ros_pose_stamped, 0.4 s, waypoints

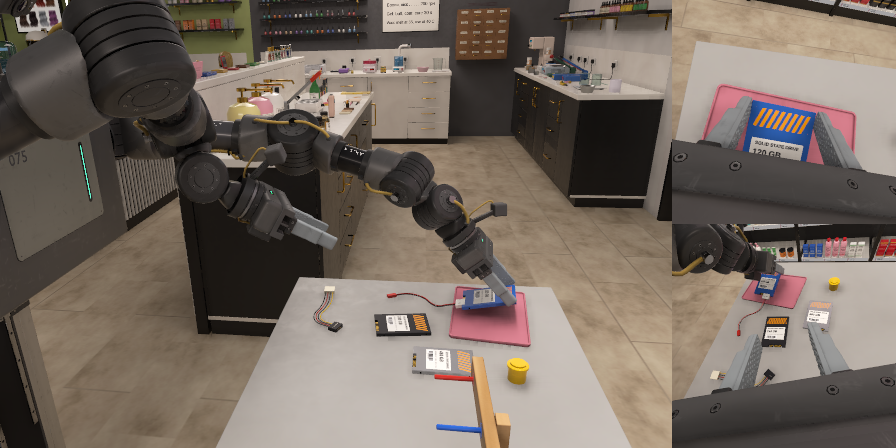R 542 57 223, 79 32 -53, 38 -92 0, 52. L 863 226 54, 66 -8 -75, -12 -99 0, 69. Camera 688 -707 524, -15 93 -34, 99 15 -3
right_pose: {position: {x: 0.5417, y: 0.0569, z: 0.2228}, orientation: {x: -0.857, y: -0.171, z: -0.476, w: 0.093}}
right_gripper: {position: 0.0519}
left_pose: {position: {x: 0.8626, y: 0.2257, z: 0.0544}, orientation: {x: 0.933, y: -0.056, z: 0.356, w: 0.022}}
left_gripper: {position: 0.0688}

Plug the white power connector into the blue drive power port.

right_pose: {position: {x: 0.5416, y: 0.0569, z: 0.2228}, orientation: {x: -0.857, y: -0.171, z: -0.476, w: 0.093}}
left_pose: {position: {x: 0.8639, y: 0.2253, z: 0.0511}, orientation: {x: 0.933, y: -0.056, z: 0.356, w: 0.022}}
left_gripper: {position: 0.0590}
